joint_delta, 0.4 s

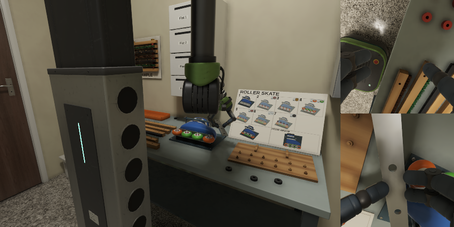R joints -20 -9 108 -37 -92 -103, 410 -164 124, -3 3 -100, -50 87 4, 16, tips 0 -18 129, 12 15 131, -12 15 131. L joints 75 -16 120 35 -84 121, 219 501 164, 0 0 -100, 97 23 0, 65, tips 0 42 146, 12 -40 147, -12 -41 146. Torso joints 710. Base. Camera -413 -450 426, 79 55 -26, 57 -82 -3

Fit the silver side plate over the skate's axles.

R401469524541643329485t500508495i500494497m500494497 L500500500500500500501t500500499i500500500m500500500 B500500500
